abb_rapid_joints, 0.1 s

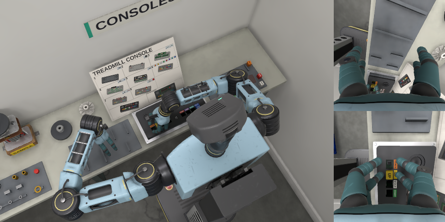R joints 58 18 -84 106 62 -72 84, 347 94 65, -1 37 -93, 100 2 0, 29, tips 19 -23 131, 19 22 131, -19 22 131, -19 -22 131. L joints 69 87 -79 125 -97 83 55, 367 344 130, 0 0 -100, 96 28 0, 112, tips 19 66 131, 19 -66 131, -19 -66 131, -19 66 131. Torso joints 676. Base. Camera -118 263 1435, 34 -17 -92, -45 -89 0
T_ROB_R: MoveAbsJ [57.9,17.5,-84.2,105.9,61.6,-72.0,84.3], vmax, fine, tool0;
T_ROB_R: g_MoveTo 28.7;
T_ROB_R: Set_thumb [18.7,-22.7,131.2];
T_ROB_R: Set_index [18.6,22.1,130.7];
T_ROB_R: Set_middle [-18.6,22.0,130.9];
T_ROB_R: Set_ring [-18.6,-21.5,130.7];
T_ROB_L: MoveAbsJ [68.7,86.8,-78.6,125.2,-96.8,82.7,55.2], vmax, fine, tool0;
T_ROB_L: g_MoveTo 111.7;
T_ROB_L: Set_thumb [18.6,66.1,131.2];
T_ROB_L: Set_index [18.6,-65.6,131.3];
T_ROB_L: Set_middle [-18.6,-65.7,131.3];
T_ROB_L: Set_ring [-18.6,65.9,131.0];
Set_torso [676.2];
Set_base [0.0,0.0,0.0];

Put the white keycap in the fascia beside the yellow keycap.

T_ROB_R: MoveAbsJ [60.2,17.9,-83.3,108.0,63.8,-73.7,85.6], vmax, fine, tool0;
T_ROB_R: Set_thumb [18.7,-22.8,131.1];
T_ROB_R: Set_index [18.6,22.3,130.7];
T_ROB_R: Set_middle [-18.6,22.8,131.5];
T_ROB_R: Set_ring [-18.6,-22.0,131.2];
T_ROB_L: MoveAbsJ [68.8,86.8,-78.5,125.2,-96.7,82.8,55.2], vmax, fine, tool0;
T_ROB_L: Set_thumb [18.6,65.7,131.5];
T_ROB_L: Set_index [18.6,-66.0,131.7];
T_ROB_L: Set_middle [-18.6,-66.0,131.7];
T_ROB_L: Set_ring [-18.6,65.0,131.5];
Set_torso [675.4];
